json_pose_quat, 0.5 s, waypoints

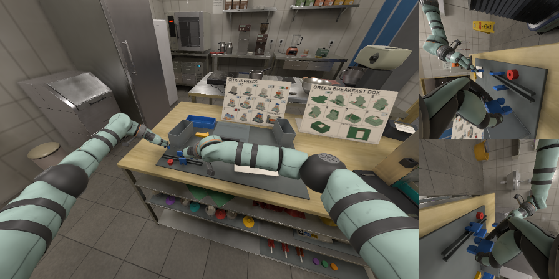R 599 94 99, 64 -7 -77, 10 99 0, 17, tips 13 18 104, 12 59 105, 5 37 56. L 678 245 93, 58 -28 -77, 44 90 0, 18, tips 13 -17 105, 12 -58 105, 5 -37 56. Base. Camera 159 5 548, 78 3 -63, 3 -100 0
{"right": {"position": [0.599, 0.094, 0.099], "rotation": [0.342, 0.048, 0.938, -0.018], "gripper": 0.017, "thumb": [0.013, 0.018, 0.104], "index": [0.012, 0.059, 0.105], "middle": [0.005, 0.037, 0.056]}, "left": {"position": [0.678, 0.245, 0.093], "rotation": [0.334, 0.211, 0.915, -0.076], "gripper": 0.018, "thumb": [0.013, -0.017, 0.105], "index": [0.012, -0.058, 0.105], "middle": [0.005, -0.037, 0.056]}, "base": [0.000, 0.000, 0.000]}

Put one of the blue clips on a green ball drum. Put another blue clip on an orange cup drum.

{"right": {"position": [0.568, -0.006, 0.148], "rotation": [0.343, 0.033, 0.939, -0.013], "gripper": 0.002, "thumb": [0.014, 0.038, 0.099], "index": [0.015, 0.038, 0.099], "middle": [0.005, 0.038, 0.053]}, "left": {"position": [0.644, 0.234, 0.194], "rotation": [0.337, 0.168, 0.924, -0.064], "gripper": 0.003, "thumb": [0.015, -0.037, 0.100], "index": [0.015, -0.039, 0.100], "middle": [0.005, -0.037, 0.053]}}
